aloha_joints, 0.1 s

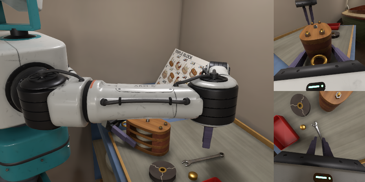R joints 92 43 -98 78 -87 84 -92, 546 -286 90, 0 0 -100, 81 59 0, 23. L joints 67 39 -110 101 -126 -11 7, 437 -59 34, 25 -92 -31, -97 -26 0, 98. Torso joints 388. Base. Camera -59 -652 552, 58 72 -38, 79 -62 1
[1.169, 0.673, -1.928, 1.765, -2.199, -0.189, 0.131, 0.77, 1.609, 0.754, -1.707, 1.363, -1.520, 1.469, -1.600, 0.18, 0.388, 0.000, 0.000, 0.000]

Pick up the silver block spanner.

[1.167, 0.673, -1.926, 1.764, -2.196, -0.189, 0.133, 0.69, 1.559, 0.745, -1.705, 1.350, -1.548, 1.430, -2.020, 0.18, 0.388, 0.000, 0.000, 0.000]
